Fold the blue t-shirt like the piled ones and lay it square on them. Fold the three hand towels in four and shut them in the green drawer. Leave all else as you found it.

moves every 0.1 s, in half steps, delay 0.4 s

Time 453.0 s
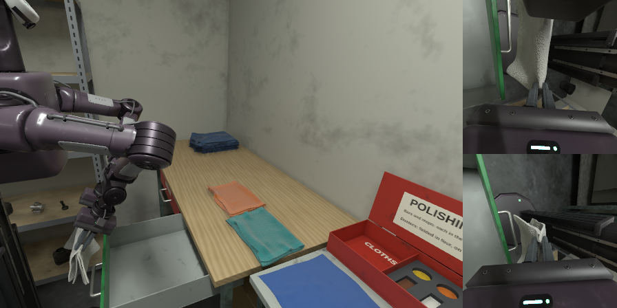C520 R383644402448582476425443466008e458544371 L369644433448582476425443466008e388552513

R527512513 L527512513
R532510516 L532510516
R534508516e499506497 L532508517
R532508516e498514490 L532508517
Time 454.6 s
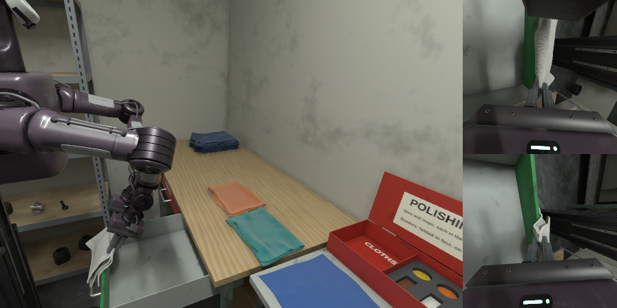C520 R402655411450584477424445465008e457548374 L388654442450584477424445465008e391552509

hold
hold
R497500501
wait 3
R504502502 L501502503
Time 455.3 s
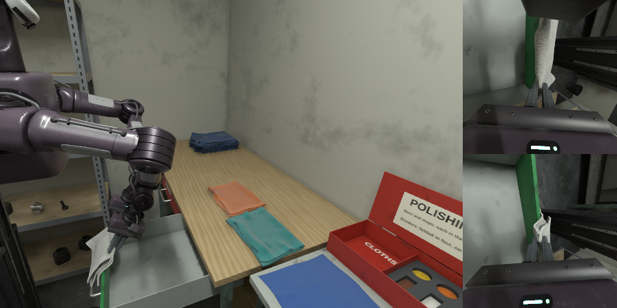C520 R402655411450584477424445465008e457547374 L388655442451584477424446465008e391552509

R509506504501500498500 L506508505
R514514509 L514514509501502498500
R519520511499500497500 L519520511
R523524511500500496500 L522526515501500498500
R527528513502500496500 L524528516501500498500
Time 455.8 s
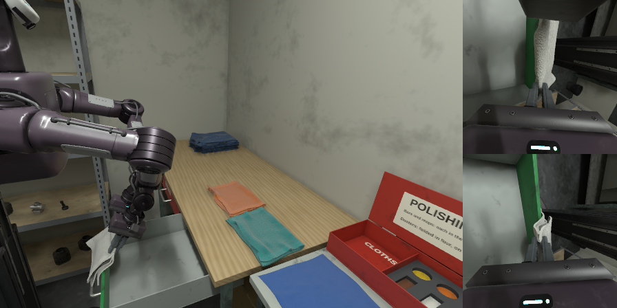C520 R403655412450584477424445465008e457548375 L389655443451584477424446465008e391552509

R526530515502500496500 L524530516502500496500
R525530512502500496500 L524532514
R523532511502500496500e490526511 L524532514502500496500
R523534511502500496500e489530510 L523534513502500496500
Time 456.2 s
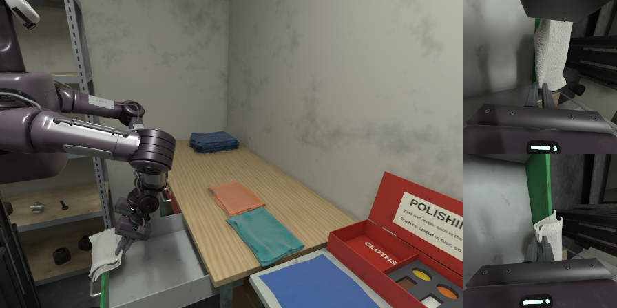C520 R408660415452585478423447465008e456549377 L393660446452585478423447465008e392553507

R522534510501500494500 L521534512502500496500
R522534510 L520534510502500496500
R521534508502500496500 L520534510502500496500
R520532510 L520532510
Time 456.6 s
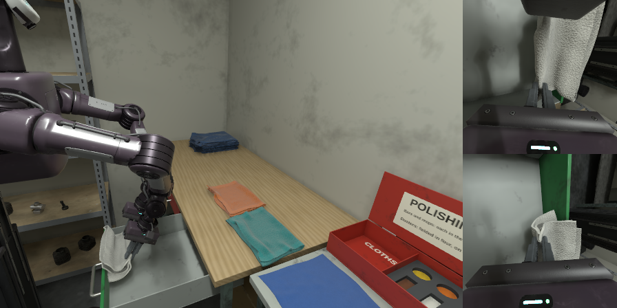C520 R414667418453586479422449464008e454553380 L399667449454586479422449464008e393556504

R518528509502500496500e486530511 L520528510502500496500e502524477
R518526509 L518526509e500524478
R519524507 L517524510
R520522510 L517522510
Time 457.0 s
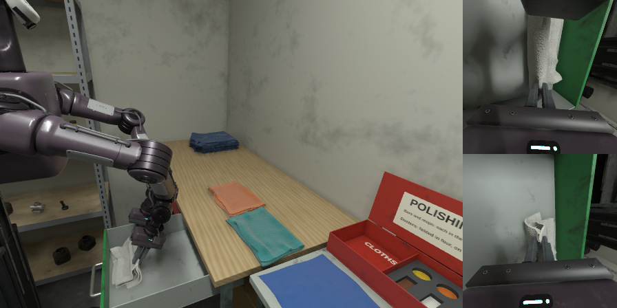C520 R419675420456587480421451464008e452558383 L404675451455587479421451464008e394560499

R518518509502500496500 L517518510501500498500
R516514508 L518514509
R516510508 L515510510
R516506508 L514506507
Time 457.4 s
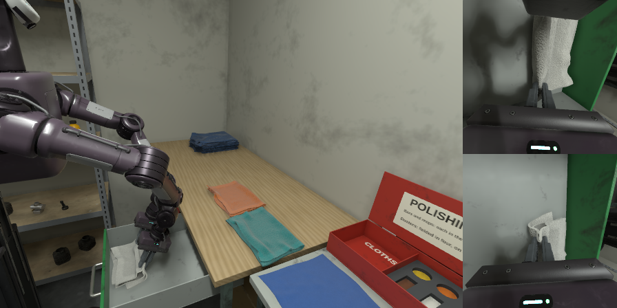C520 R423681422456588480420452464008e449563386 L408681453456588480420452463008e395564495

R516504508e489514513 L514504509
R513504506e489516508 L512502508501502498500
R507502503e492510507 L508500506
R504500502 L505500503
